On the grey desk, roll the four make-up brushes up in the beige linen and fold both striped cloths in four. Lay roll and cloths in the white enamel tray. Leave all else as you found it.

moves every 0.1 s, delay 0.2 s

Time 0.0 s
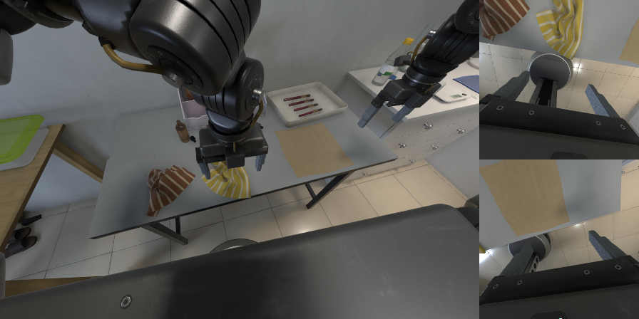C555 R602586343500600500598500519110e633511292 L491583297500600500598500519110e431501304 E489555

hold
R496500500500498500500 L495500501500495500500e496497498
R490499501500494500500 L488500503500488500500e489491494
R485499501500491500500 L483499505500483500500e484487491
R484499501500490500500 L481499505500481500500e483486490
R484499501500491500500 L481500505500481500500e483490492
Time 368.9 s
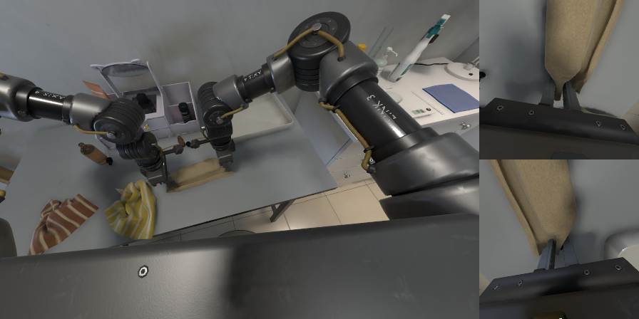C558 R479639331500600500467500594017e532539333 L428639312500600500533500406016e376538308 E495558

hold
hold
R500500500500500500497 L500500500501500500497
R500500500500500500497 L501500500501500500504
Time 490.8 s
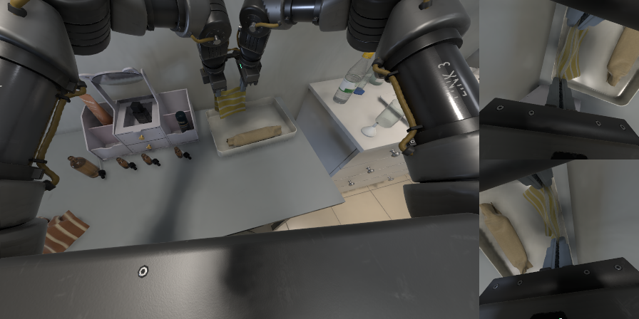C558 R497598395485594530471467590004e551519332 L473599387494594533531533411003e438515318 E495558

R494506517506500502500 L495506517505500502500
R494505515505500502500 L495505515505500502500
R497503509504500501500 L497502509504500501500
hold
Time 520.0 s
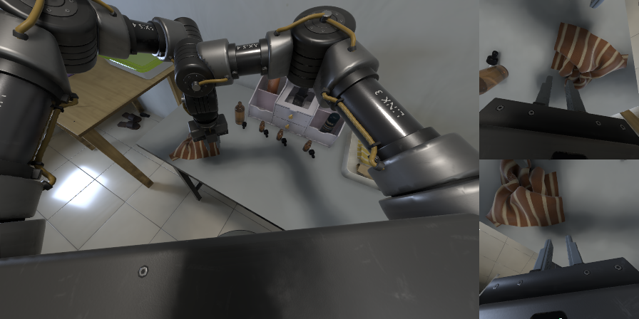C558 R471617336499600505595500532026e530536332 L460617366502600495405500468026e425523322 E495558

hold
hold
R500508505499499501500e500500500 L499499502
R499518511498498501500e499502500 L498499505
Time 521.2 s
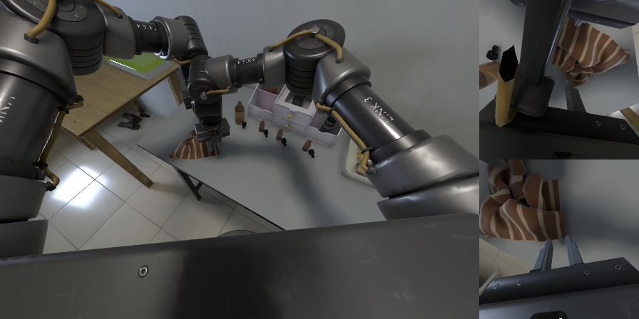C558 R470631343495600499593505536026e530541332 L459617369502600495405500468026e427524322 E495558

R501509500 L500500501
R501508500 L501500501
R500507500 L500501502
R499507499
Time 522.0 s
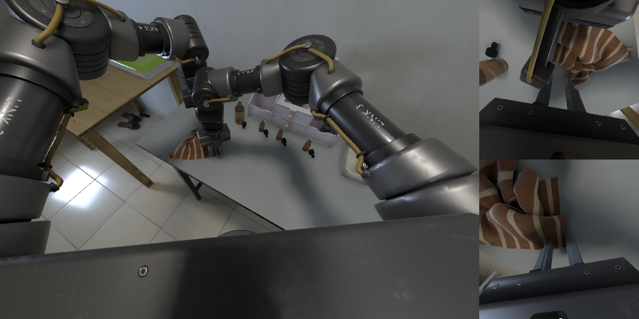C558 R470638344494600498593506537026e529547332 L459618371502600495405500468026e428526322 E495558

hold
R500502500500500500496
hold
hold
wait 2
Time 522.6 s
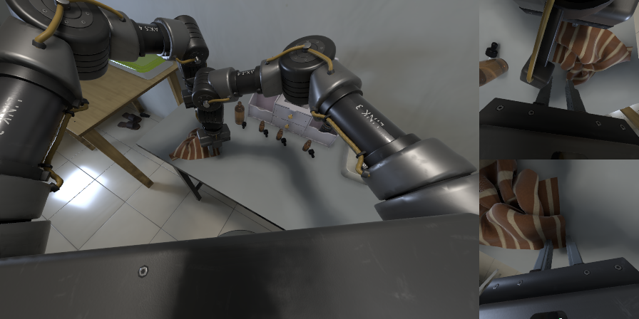C558 R470638344494600498593506537024e529547333 L459618371502600495405500468026e428527323 E495558

hold
R500501500500500500495
hold
hold
hold
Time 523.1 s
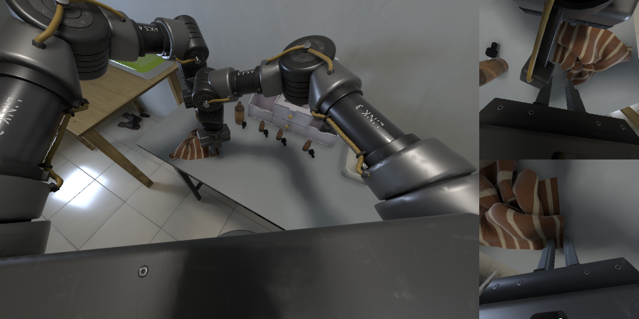C558 R470638344494600498593506537017e529547333 L459618371502600495405500468026e428527322 E495558

R500501500500500500496
hold
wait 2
R500501500500500500496
hold
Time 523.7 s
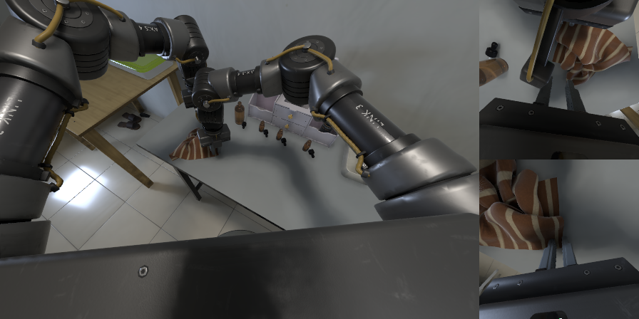C558 R470638344494600498593506537013e529547333 L459618371502600495405500468026e428527322 E495558

hold
hold
R499501499499500500497
hold
R500501500500500500507
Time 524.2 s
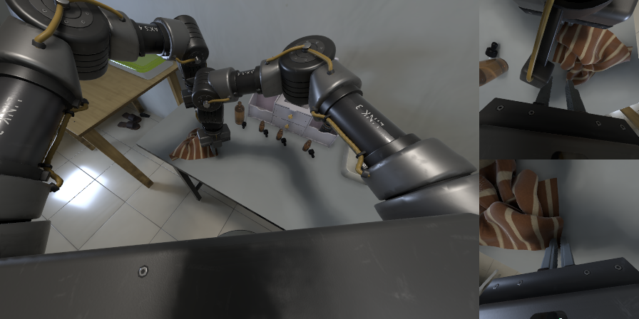C558 R470638344494600498593506537008e529547332 L459618371502600495405500468026e428527322 E495558

R500501500
hold
hold
R500501500500500500495
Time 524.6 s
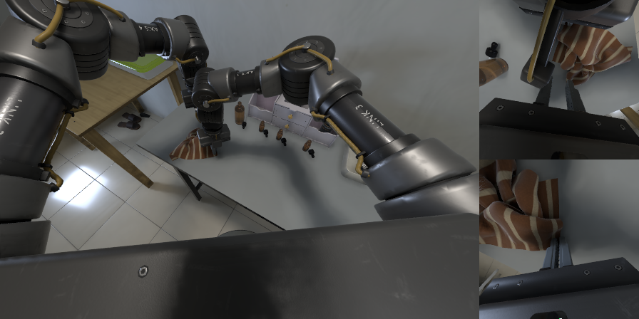C558 R470638344494600498593506537004e529547332 L459618371502600495405500468026e428527322 E495558

hold
hold
hold
hold
hold
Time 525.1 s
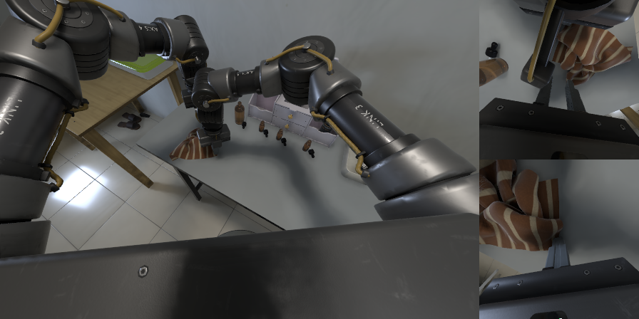C558 R470638344494600498593506537000e529547332 L459618371502600495405500468026e428527322 E495558

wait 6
R500496500500500500510
R500492500500500500509
R500491500
R500493499500500500513
R498496498500500499500
R496498498500501498513
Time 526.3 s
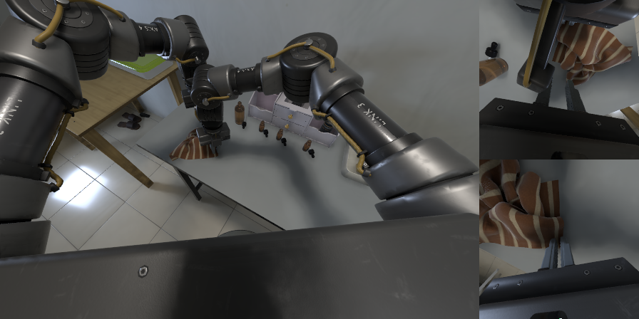C558 R470636344494600498593506537008e529545332 L459618371502600495405500468026e428527322 E495558

R492499497501502497500
R490499496501502497507
R492499496501501497500
R494500497501501498500
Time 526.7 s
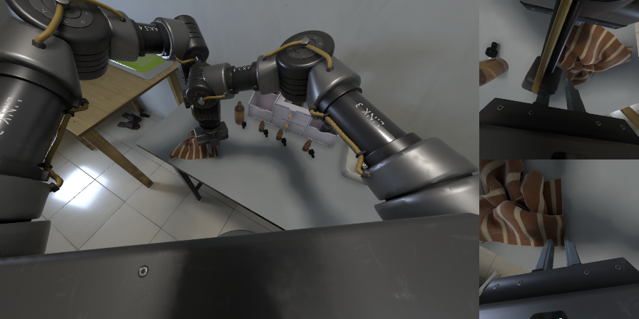C558 R468634343497600498593504535021e526545331 L459618371502600495405500468026e428527322 E495558

R497501498501501499500 L500500500
R499503499
R500504500
R500506500
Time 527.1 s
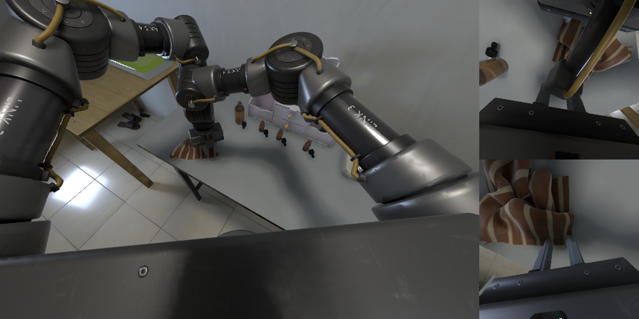C558 R465634342500600500594500534028e521545329 L459618371502600495405500468026e428527322 E495558

R500508500
R500508500
R500505500
hold
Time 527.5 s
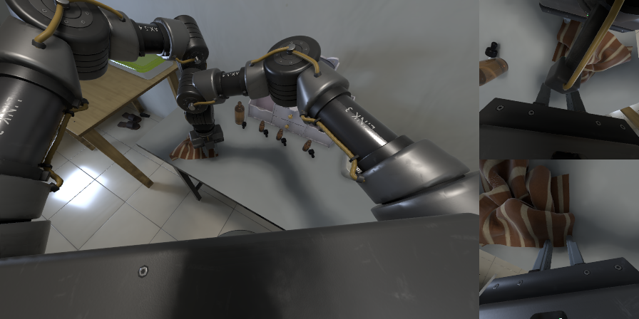C558 R465637342500600500594500534028e521546329 L459618371502600495405500468026e428527322 E495558

hold
R500502500500500499495
hold
hold
hold
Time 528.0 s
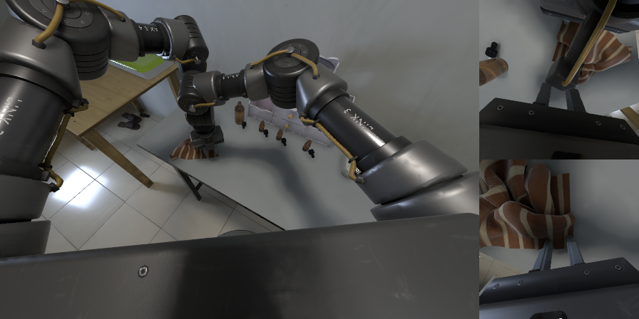C558 R465638342500600500594500534028e521547329 L459618371502600495405500468026e428527322 E495558

R500502500500500500495
hold
R501502500500500500495
hold
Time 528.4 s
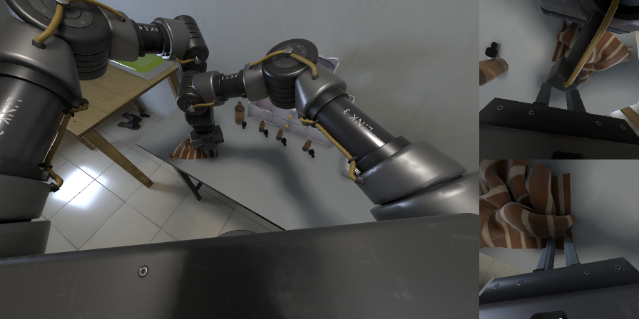C558 R465638342500600500594500534019e521547329 L459618371502600495405500468026e428527323 E495558

hold
hold
R501502500500500500496
hold
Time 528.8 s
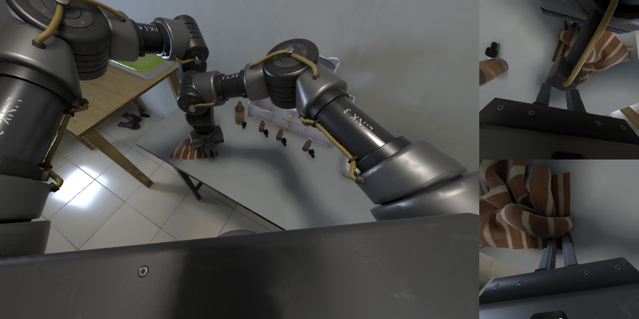C558 R465638342500600500594500534014e521547329 L459618371502600495405500468026e428527322 E495558

R500502500499500499497
hold
R500502499500500500497
hold
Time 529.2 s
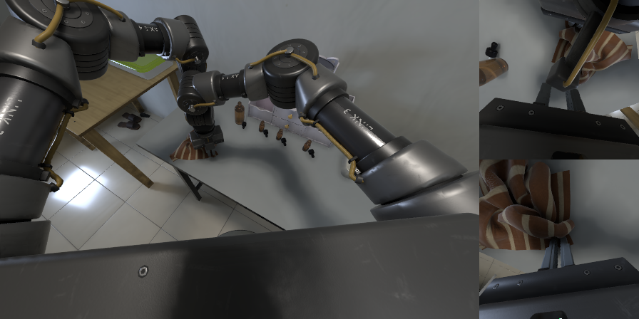C558 R465638342500600500594500534007e521547329 L459618371502600495405500468026e428527323 E495558

R501502500500500500505
hold
R500502499500500499495
R500502499
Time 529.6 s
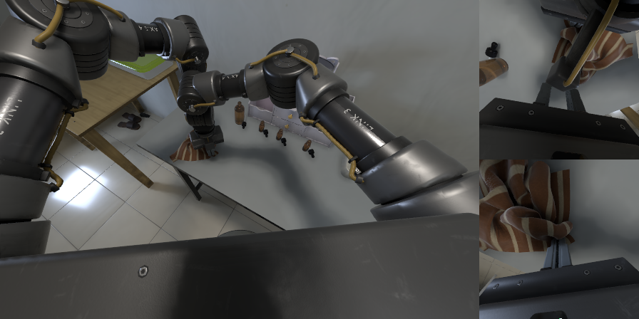C558 R465638342500600501594500534005e521547329 L459618371502600495405500468026e428527322 E495558

R500502499499500500500
hold
hold
hold
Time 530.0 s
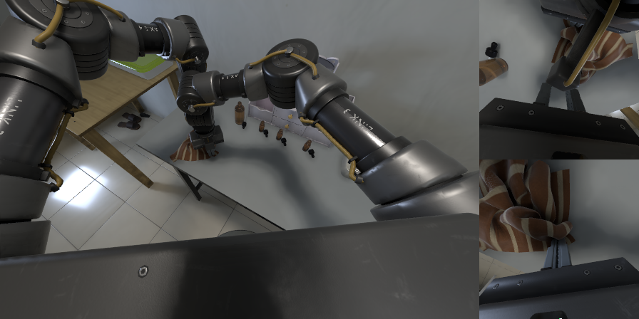C558 R465638342500600500594500534002e521547329 L459618371502600495405500468026e428527323 E495558

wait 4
R501499499e500495500 L500501500
R502495498500501500500
R502494497 L500501499
R503495495500501500500 L501501498
R504497493500501500500 L501501498
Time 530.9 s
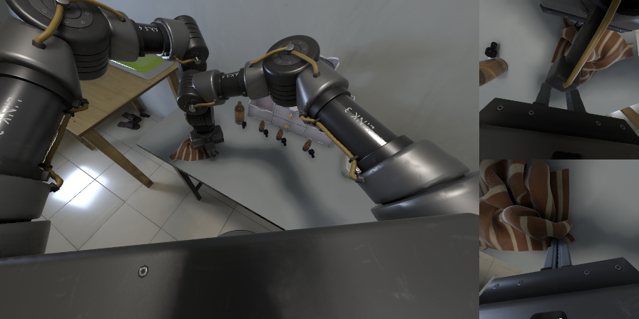C558 R466637341500600500594500533002e521545329 L459618371502600495405500468026e428527322 E495558

R505499491 L501502498501500500500
R506501489 L502502498
R507501487 L502502497
R508501486 L502502497
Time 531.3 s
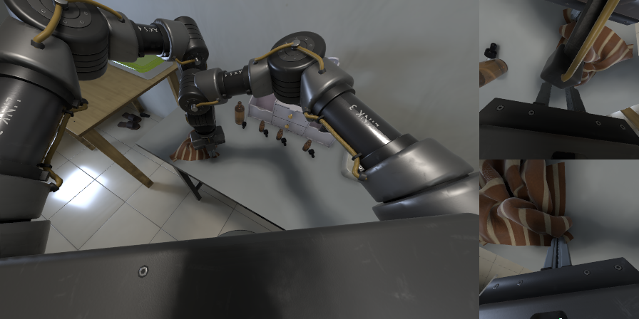C558 R467636339500600500595500532002e523545330 L459618370502600495405500468026e427527322 E495558

R508501486 L502503497501500501500
R506502489 L503503497
R505502492500500500510 L503503497
R503501496500500500508 L503503497
